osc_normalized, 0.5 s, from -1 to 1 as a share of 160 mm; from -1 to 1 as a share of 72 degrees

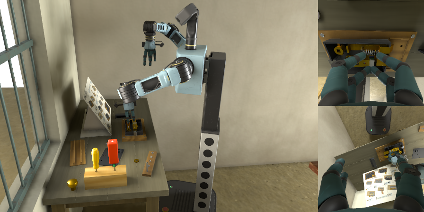R 324 -128 423, 0 0 -100, 0 100 0, 112, tips 19 -66 131, 19 66 131, -19 66 131, -19 -66 131. L 400 57 79, -11 -5 -99, 35 -94 0, 22, tips 19 19 130, 19 -19 130, -19 -5 131, -19 6 130. Base. Camera -80 1470 830, 19 -90 -40, -98 -22 2

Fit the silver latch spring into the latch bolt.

[0.000, 0.000, 0.000, 0.000, 0.000, 0.000, -1.00, 0.000, 0.000, 0.000, 0.000, 0.000, 0.000, 0.000, 0.000, 0.000, 0.000, 0.000, 0.000, 0.000, 0.003, -0.091, 0.000, 0.000, 0.000, 0.88, 0.000, 0.000, 0.000, 0.000, 0.000, 0.000, 0.000, 0.000, 0.000, 0.000, 0.000, 0.000, 0.000, 0.000, 0.000]
